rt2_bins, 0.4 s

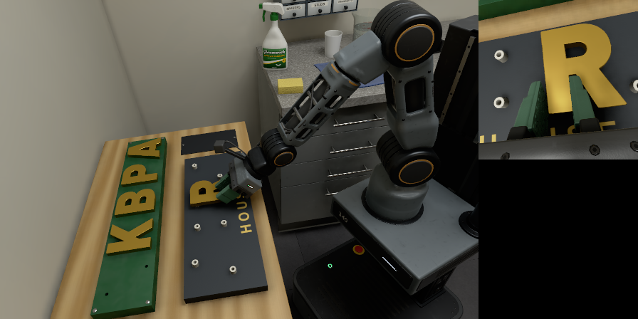R 474 -185 909, 72 -27 -64, -34 -94 1, 27. Base. Camera 654 380 1523, -29 -70 -65, -89 45 -9

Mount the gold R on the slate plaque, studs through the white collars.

0 129 128 126 129 127 128 142 128 128 128
